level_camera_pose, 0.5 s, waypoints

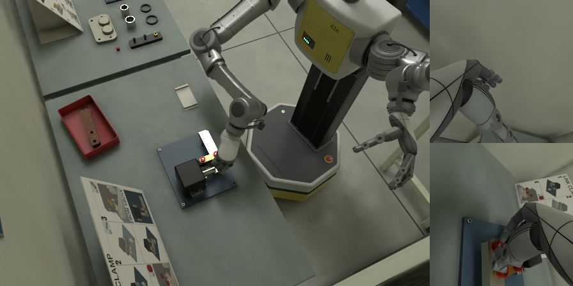R 51 1205 584, -32 95 5, -18 -1 -98, 3, tips 17 37 122, 19 64 123, 7 48 72, -11 45 64. L 425 841 407, -71 45 -54, -65 -15 74, 104, tips 9 10 133, 25 -112 135, 6 -113 135, -11 -113 131. Base. Camera 1282, 2 87 49, 100 -3 0
R513801396468595505482499402003t500500500i500500500m500500500r500500500 L606710352429545446435485574104t500500500i500500500m500500500r500500500 B500500500

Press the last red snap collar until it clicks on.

R513800396468595506482500402000t503522491i504480490m500500499
